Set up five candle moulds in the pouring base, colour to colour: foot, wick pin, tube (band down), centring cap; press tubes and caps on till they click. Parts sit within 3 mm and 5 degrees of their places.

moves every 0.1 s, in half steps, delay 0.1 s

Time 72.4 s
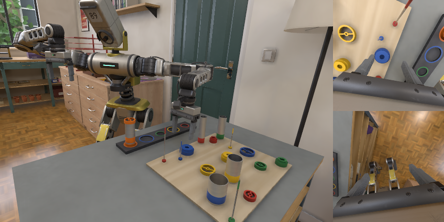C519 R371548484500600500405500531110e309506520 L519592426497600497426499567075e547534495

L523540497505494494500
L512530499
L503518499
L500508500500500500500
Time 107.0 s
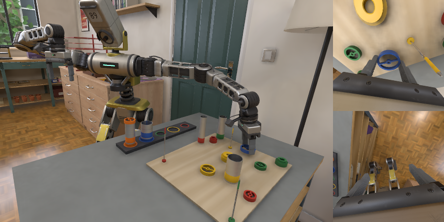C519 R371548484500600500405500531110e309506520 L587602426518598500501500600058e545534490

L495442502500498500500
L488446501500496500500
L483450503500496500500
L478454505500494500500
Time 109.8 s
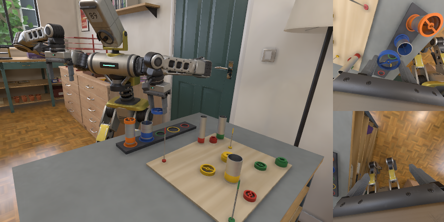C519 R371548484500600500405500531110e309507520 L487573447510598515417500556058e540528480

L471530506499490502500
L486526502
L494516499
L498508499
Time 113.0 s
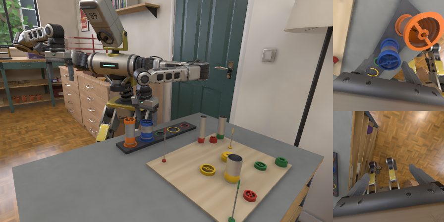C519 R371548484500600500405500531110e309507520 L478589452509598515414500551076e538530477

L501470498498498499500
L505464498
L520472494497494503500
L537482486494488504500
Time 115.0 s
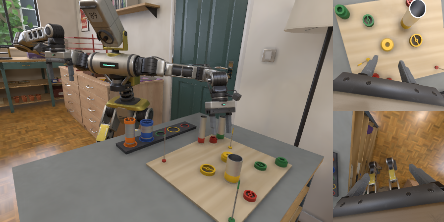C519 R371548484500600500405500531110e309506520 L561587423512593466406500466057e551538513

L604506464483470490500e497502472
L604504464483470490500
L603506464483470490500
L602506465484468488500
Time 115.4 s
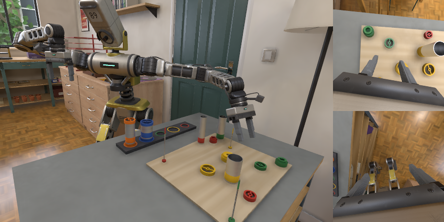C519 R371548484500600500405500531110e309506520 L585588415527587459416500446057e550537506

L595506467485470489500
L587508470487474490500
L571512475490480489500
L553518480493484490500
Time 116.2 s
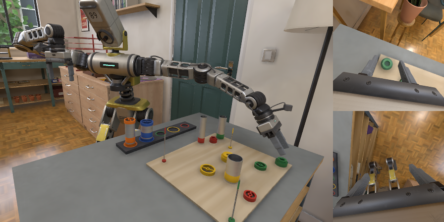C519 R371548484500600500405500531110e309506520 L613596407549577458435500424057e542535484

L498508499500498500500
hold
hold
hold
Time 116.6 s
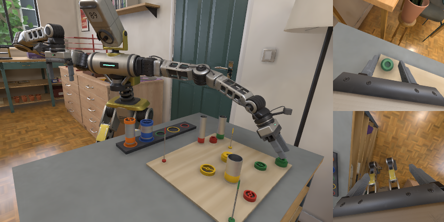C519 R371548484500600500405500531110e309506520 L613598407549577458435500424057e542536483

hold
L497508501
L496518500
L497528501
L498534499
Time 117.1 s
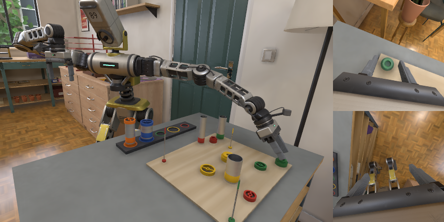C519 R371548484500600500405500531110e309506520 L612600407549577458435500424057e541537482

L500528500
L500516500
L500506500
hold
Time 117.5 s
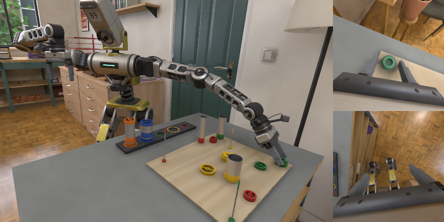C519 R371548484500600500405500531110e309506520 L612605407549577458435500424057e540539480

hold
L500500500500500500460
L500500500500500500460
L500500500500500500460
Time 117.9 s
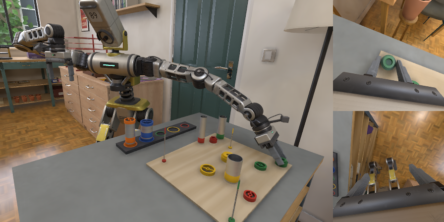C519 R371548484500600500405500531110e309506520 L612606407549577458435500424040e540539480

L500500500500500500490
L500500500500500500490
L500500500500500500490
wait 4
L500490500
L500478500
L499462497500504500500
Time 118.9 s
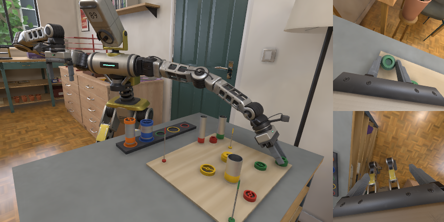C519 R371548484500600500405500531110e309506520 L612603407549577458435500424040e541538481

L496452494500508500500
L494456493500512500500
L494464493500516500500
L492470490500518500500
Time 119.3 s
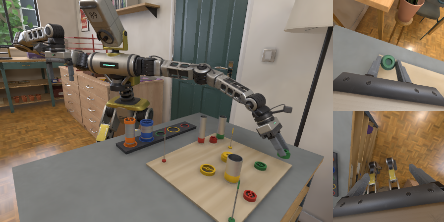C519 R371548484500600500405500531110e309506520 L611594405545577454429500430040e543535486

L489472486500522500500
L483472485500528500500
L482474487500532500500
L476478489499534502500
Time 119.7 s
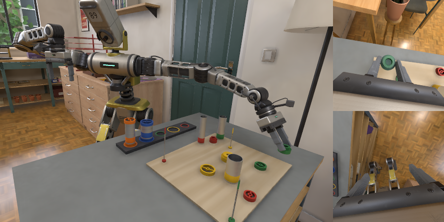C519 R371548484500600500405500531110e309506520 L608588402535577446416500446040e544534487

L471480491500536500500
L468482494498538499500
L464484497500540500500
L462488502500538500500
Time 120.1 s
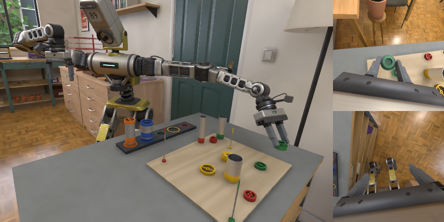C519 R371548484500600500405500531110e309506520 L601584401518577438404500472040e545533490

L458490505500538500500
L456490509500538500500
L451490510500538500500
L449492516500538500500
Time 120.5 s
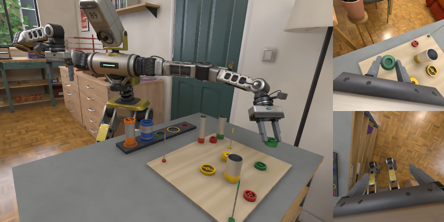C519 R371548484500600500405500531110e309506520 L591581403500577436400500501040e547533495

L447492520500538500500
L443492522499538502500
L442492526499538502500e508508526
L438492529500538500500e508514526
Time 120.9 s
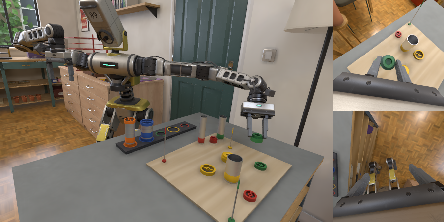C519 R371548484500600500405500531110e309507520 L579580407481576438404500530040e549534501

L435494532502538501500
L433494535502538501500
L431492539500538500500
L427492543500538500500
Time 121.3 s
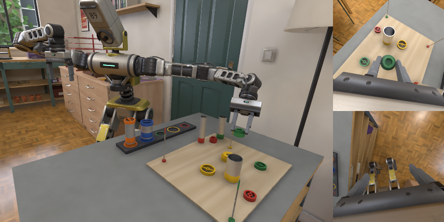C519 R371548484500600500405500531110e309506520 L564578415464577446417501556040e550536509

L425494547502538501500
L422494550502538501500
L420494554499538502500e502514534
L419496557499538502500
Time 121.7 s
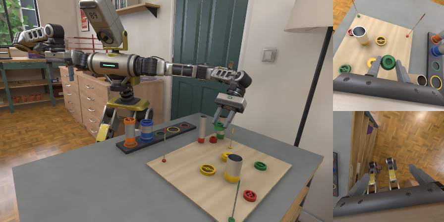C519 R371548484500600500405500531110e309507520 L547577426450577459437500577040e551538517

L416500558500538500500
L412504561502538501500
L411508565502538501500e497508534
L415512564501536503500e497512531
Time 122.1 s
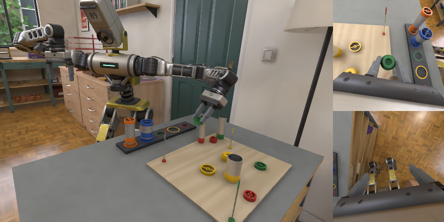C519 R371548484500600500405500531110e309507520 L527577440441577475462501592040e551540525

L419516562501532503500e496508527
L425520558500530500500e496506522
L432524552500526500500
L441526546502522501500
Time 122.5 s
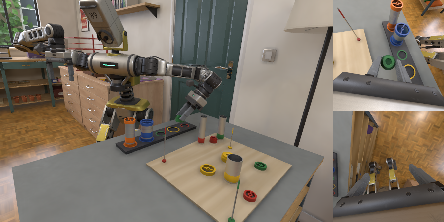C519 R371548484500600500405500531110e309506520 L511582453437577489484501599040e550541531

L451530539502518501500
L461532533500516500500
L468532527500512500500
L473536521500510500500
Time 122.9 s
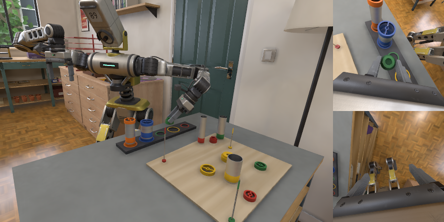C519 R371548484500600500405500531110e309506520 L501589460436577498496500600040e549541532

L479540517500508500500e499508497
L485540513500506500500
L491538509
L496530505
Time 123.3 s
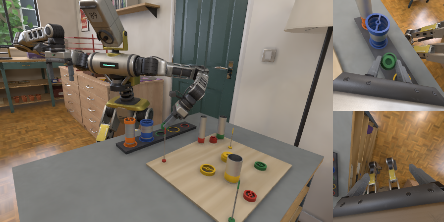C519 R371548484500600500405500531110e309506520 L498598463436577501501500600040e549541532

L500520500500500500500
hold
L500502500
hold
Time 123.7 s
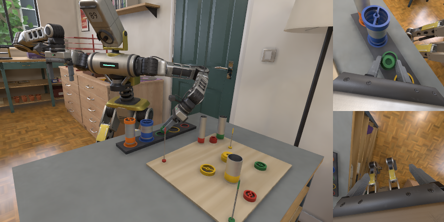C519 R371548484500600500405500531110e309506520 L497600463436577501501500600040e550541531

L500500500
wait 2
L493500501
L486502507
L480508510
L477514511
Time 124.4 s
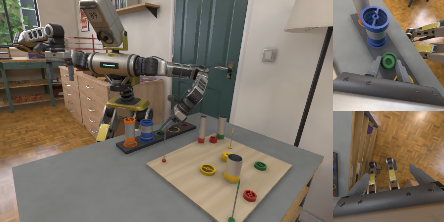C519 R371548484500600500405500531110e309506520 L495601464436577501501500600040e550541531

L486518507
L497520503
L500520500
L500516500e499510497
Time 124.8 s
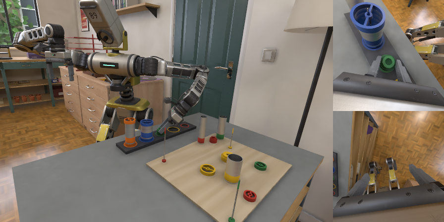C519 R371548484500600500405500531110e309506520 L493605465436577500501500600040e550541530

L500510500e499508497
hold
hold
L500504500
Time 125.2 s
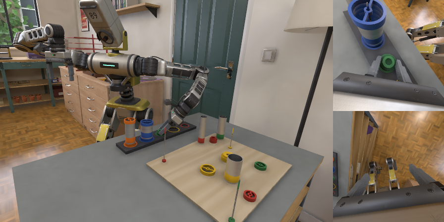C519 R371548485500600500405500531110e309507520 L493606465435576501501500600040e550542530

L500502500501500498518
hold
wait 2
L500498500
L500490500
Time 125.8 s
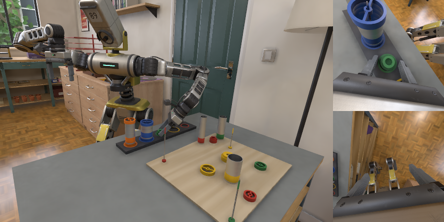C519 R371548484500600500405500531110e309507520 L493606465436577501501499600058e550542530

L502478501
L500460500
L498444499
L494438495500496496500e500498515
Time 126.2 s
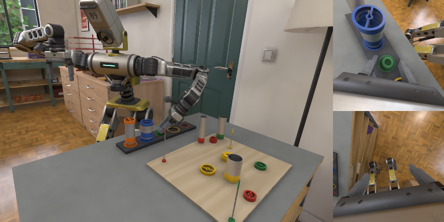C519 R371548484500600500405500531110e309507520 L493599465436577501501500600058e549541532

L488438492500492491500e499500506
L483442490500490487500
L479448488500488485500
L476452485501486483500
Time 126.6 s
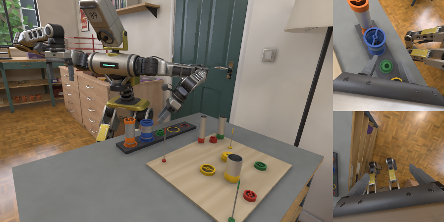C519 R371548484500600500405500531110e309506520 L490586463443582497494500600058e550539531

L473454483503482479500
L469456481505478476500
L465456480505476474500
L465458480507476475500
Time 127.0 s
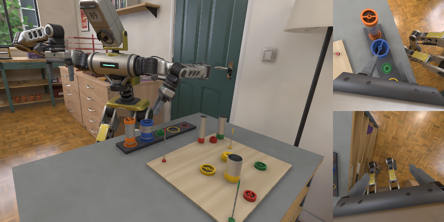C519 R371548484500600500405500531110e309506520 L484576460458591491480500598058e551535518

L465462480507476475500
L468468483508478477500
L474476486507482481540
L481490489505488485540
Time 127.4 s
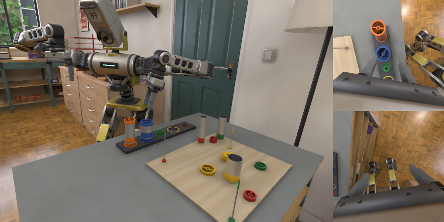C519 R371548484500600500405500531110e309506520 L476568455477597491464500593063e547531496

L487500494504492491532
L495494497504494495500
L500482500
L500466500
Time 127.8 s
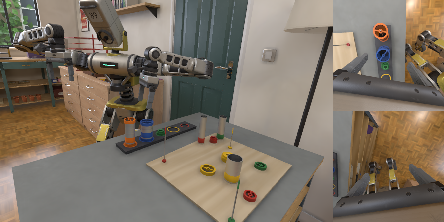C519 R371548484500600500405500531110e309506520 L474566454485599493458500591110e545530489

L500458500
L500466500
L500480500
L500490500
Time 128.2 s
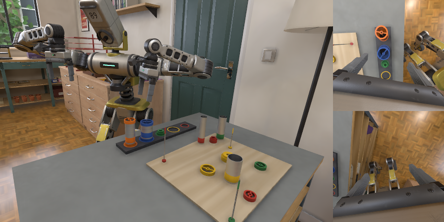C519 R371548484500600500405500531110e309506520 L474558454484599493458500591110e544529487

L500498500
hold
hold
B500500503
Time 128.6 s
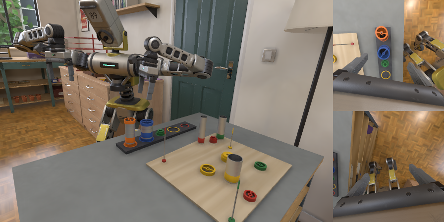C519 R371548484500600500405500531110e309506520 L474558454484599493458500591110e544529487

B500500509
B500500512
B500500508
B500500503
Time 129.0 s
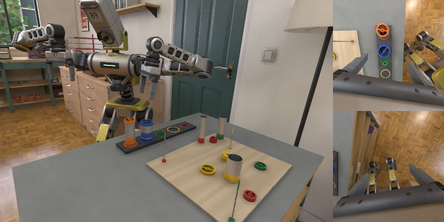C519 R372548483500600500404500528110e310506517 L477558455484599493456500590110e545529490

B500500502
B500500504
B500500505
B500500507
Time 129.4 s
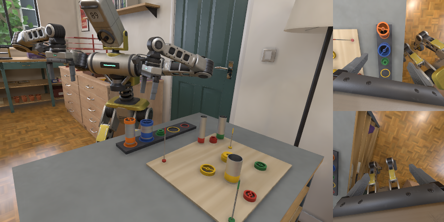C519 R373548482500600500404500527110e310506516 L478558456485599493455500589110e546529492

B500500509
B500500510
B500500511
B500500513
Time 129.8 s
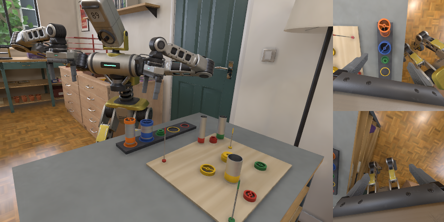C519 R375548481500600500403500524110e311506512 L480558458485599492452500588110e548529495

B500500514
B500500515
B500500515
B500500516
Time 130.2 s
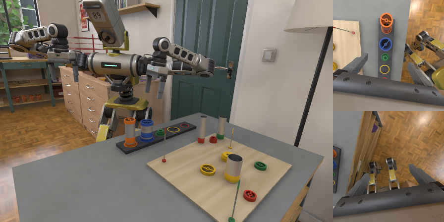C519 R378548478500600500402500520110e313506507 L484558460485599491448500586110e550529501

B500500516
B500500517
B500500517
B500500517
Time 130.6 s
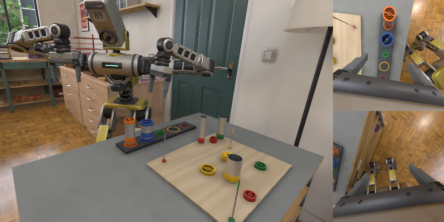C519 R382548476500600500401500515110e315506501 L489558463486599491444500583110e552529507

B500500517
B500500517
B500500516
B500500516
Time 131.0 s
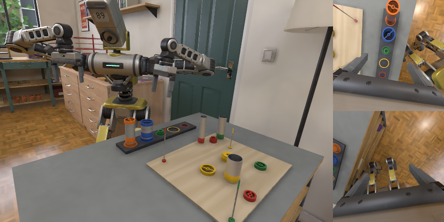C519 R386548474500600500400500509110e318506495 L493558466486599490440500580110e554529514

B500500515
B500500514
B500500512
B500500511
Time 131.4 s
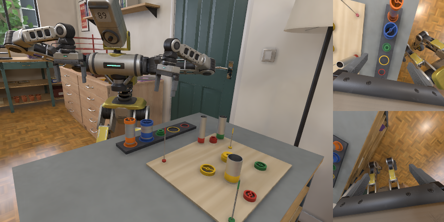C519 R389548472500600500400500505110e320506491 L497558469487599489436500577110e556529519

B500500510
B500500509
B500500508
B500500506
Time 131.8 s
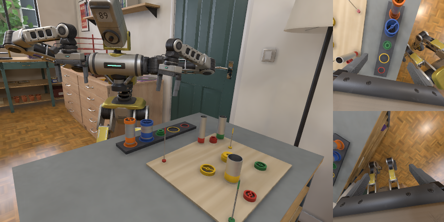C519 R391548471500600500400500502110e322506488 L499558471487599489434500575110e556529523

B500500504
B500500502
hold
B500500501
hold
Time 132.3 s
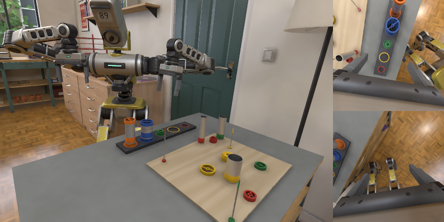C519 R392548471500600500400500501110e322506487 L500558472487599489433500575110e557529524

B500500502
hold
B500500503
B500500503
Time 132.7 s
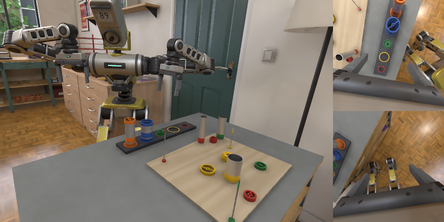C519 R392548470500600500400500501110e323506486 L500558473487599489433500574110e557529525

B500500504
B500500504
B500500505
B500500505
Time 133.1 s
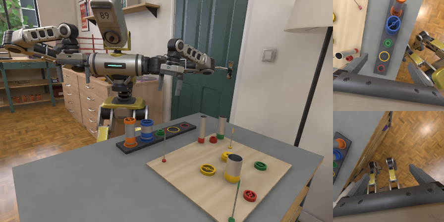C519 R393548470500600500400500499110e324506485 L501558473487599489432500573110e557529526

B500500506
B500500506
B500500507
B500500507
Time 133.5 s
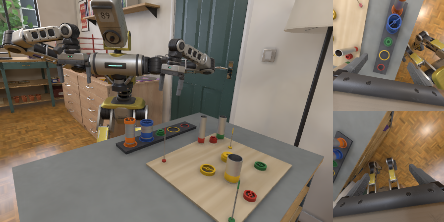C519 R395548469500600500400500498110e325506483 L503558475487599488431500572110e557529529

B500500507
B500500508
B500500508
B500500508
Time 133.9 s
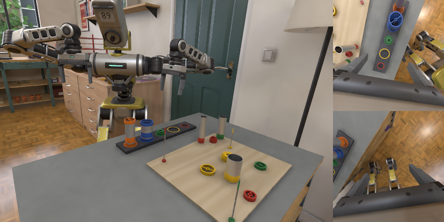C519 R397548468500600500400500495110e327506480 L504558477488599488429500570110e558529532

B500500508
B500500509
B500500509
B500500509
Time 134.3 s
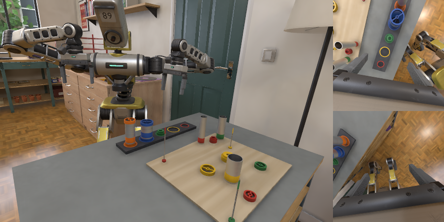C519 R399548468500600500400500492110e328506478 L506558479488599488427500568110e558529536

B500500508
B500500508
B500500509
B500500509
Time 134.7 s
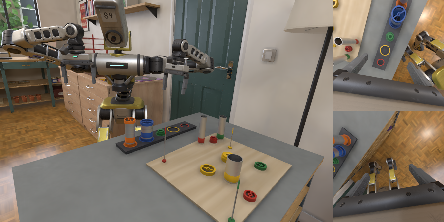C519 R401548467500600500401500490110e330506475 L508558481488599487425500566110e558529539

B500500509
B500500508
B500500508
B500500508
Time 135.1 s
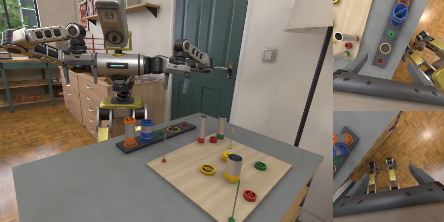C519 R403548466500600500401500487110e332506472 L510558483489599487424500565110e559529542

B500500508
B500500507
B500500507
B500500506
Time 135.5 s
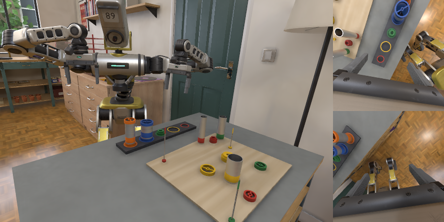C519 R405548466500600500401500485110e334506470 L511558485489599487422500563110e559529546

B500500506
B500500506
B500500506
B500500505
